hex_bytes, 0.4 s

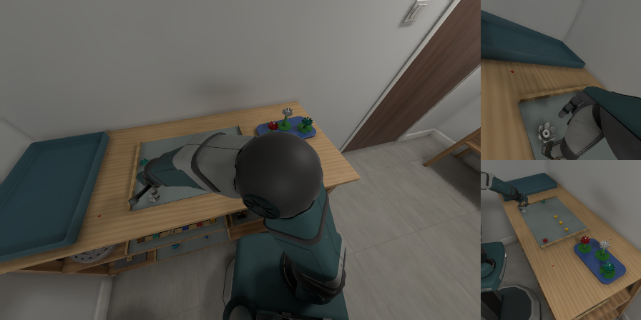R -339 563 273, -13 98 -14, -75 0 66, 33, tips 15 14 125, 15 80 126, 6 43 75. Camera 615, 0 80 61, 100 0 0

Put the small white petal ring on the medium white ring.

80880280580C7FC7FDA94800800800800800800800800800
